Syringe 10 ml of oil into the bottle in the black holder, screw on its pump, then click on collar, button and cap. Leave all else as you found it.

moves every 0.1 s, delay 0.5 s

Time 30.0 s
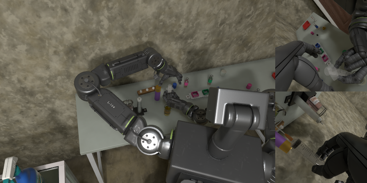C551 R540714421482500598402500482015t512524605i519551605m505553605r491536547l482535543e640683381 L539698423500600500402500482081t513510603i520411604m505410605r492467555l482467550e452658383

hold
hold
hold
hold
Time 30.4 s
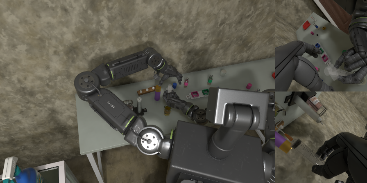C551 R540714421482500598402500482015t512524605i519551605m505553605r491536547l482535543e640683381 L539698423500600500402500482081t513510603i520411604m505410605r492467555l482467550e452658383

hold
hold
Rt503523492m499493498
hold
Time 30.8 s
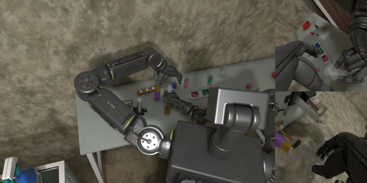C551 R540714421482500598402500482015t512524605i519551605m505553605r491536547l482535543e640683381 L539698423500600500402500482081t513510603i520411604m505410605r492467555l482467550e452658383

hold
hold
hold
hold
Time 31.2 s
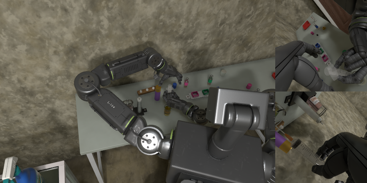C551 R540714421482500598402500482015t512524605i519551605m505553605r491536547l482535543e640683381 L539698423500600500402500482081t513510603i520411604m505410605r492467555l482467550e452658383

hold
hold
hold
hold
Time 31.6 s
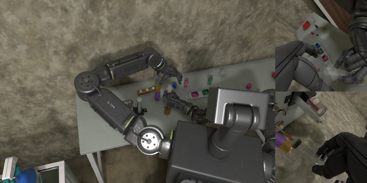C551 R540714421482500598402500482015t512524605i519551605m504553605r491536547l482535543e640683381 L539698423500600500402500482081t513510603i520411604m505410605r492467555l482467550e452658383

hold
hold
hold
hold
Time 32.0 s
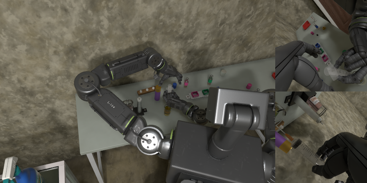C551 R540714421482500598402500482015t512524605i519551605m504553605r491536547l482535543e640683381 L539698423500600500402500482081t513510603i520411604m505410605r492467555l482467550e452658383

hold
hold
hold
hold
